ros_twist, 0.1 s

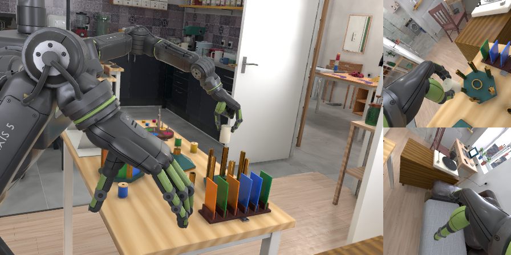R 331 -457 1103, 0 0 -100, 100 0 0, 96, tips 15 -12 123, 21 106 124, 4 106 125, -13 107 122, -28 104 102. L 567 307 1005, 0 0 -100, -100 0 0, 29, tips 15 -24 124, 24 -68 125, 7 -68 126, -10 -42 56, -22 -42 51. Base. Camera 360 -902 1356, 7 96 -29, 99 -4 10

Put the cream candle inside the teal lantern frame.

right_twist: {linear: {x: 0.001, y: -0.005, z: -0.002}, angular: {x: 0.00, y: 0.00, z: 0.00}}
right_gripper: {position: 0.096}
right_thumb: {thumb_x: 0.000, thumb_y: 0.000, thumb_z: 0.000}
right_index: {index_x: 0.000, index_y: 0.000, index_z: 0.000}
right_middle: {middle_x: 0.000, middle_y: 0.000, middle_z: 0.000}
right_ring: {ring_x: 0.000, ring_y: 0.000, ring_z: 0.000}
right_little: {little_x: 0.000, little_y: 0.000, little_z: 0.000}
left_twist: {linear: {x: 0.027, y: -0.145, z: -0.096}, angular: {x: 0.02, y: 0.01, z: 0.03}}
left_gripper: {position: 0.014}
left_thumb: {thumb_x: 0.000, thumb_y: 0.000, thumb_z: 0.000}
left_index: {index_x: 0.000, index_y: 0.000, index_z: 0.000}
left_middle: {middle_x: 0.000, middle_y: 0.000, middle_z: 0.000}
left_ring: {ring_x: 0.000, ring_y: 0.000, ring_z: 0.000}
left_little: {little_x: 0.000, little_y: 0.000, little_z: 0.000}
cmd_vel: {linear: {x: 0.000, y: 0.000}, angular: {z: 0.00}}
